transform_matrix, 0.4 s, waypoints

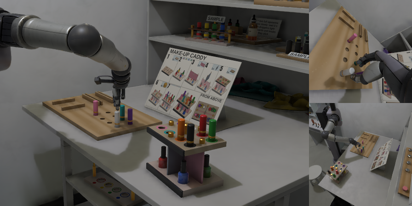R 374 -322 863, 0 0 -100, 81 59 0, 32, tips 12 17 104, 20 62 106, 5 62 105, -8 34 55. Base. Camera -838 -1145 1327, 84 46 -30, 48 -88 2
matrix: -0.588 0.809 0.001 0.374 0.809 0.588 0.000 -0.322 0.000 0.001 -1.000 0.863; gripper: 0.032; thumb: 0.012 0.017 0.104; index: 0.020 0.062 0.106; middle: 0.005 0.062 0.105; ring: -0.008 0.034 0.055
base: 0.000 0.000 0.000

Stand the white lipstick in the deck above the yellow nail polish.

matrix: -0.588 0.809 0.002 0.372 0.809 0.588 0.000 -0.322 -0.001 0.001 -1.000 0.850; thumb: 0.013 0.017 0.104; index: 0.020 0.061 0.106; ring: -0.008 0.033 0.055
